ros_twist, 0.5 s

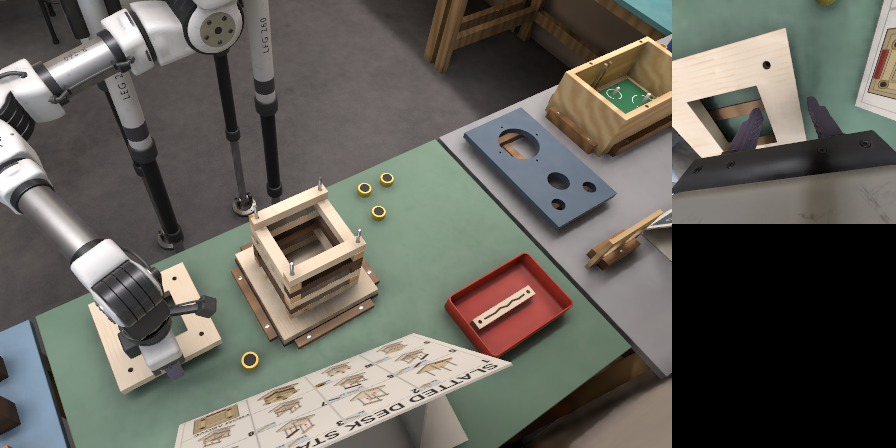R 626 -286 35, 0 1 -100, 100 -1 0, 62. Base. Camera 980 -242 841, -45 34 -83, 53 84 6

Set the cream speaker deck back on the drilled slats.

twist: {linear: {x: 0.000, y: 0.000, z: 0.000}, angular: {x: 0.00, y: 0.00, z: 0.00}}
gripper: {position: 0.025}
cmd_vel: {linear: {x: 0.000, y: 0.000}, angular: {z: 0.000}}
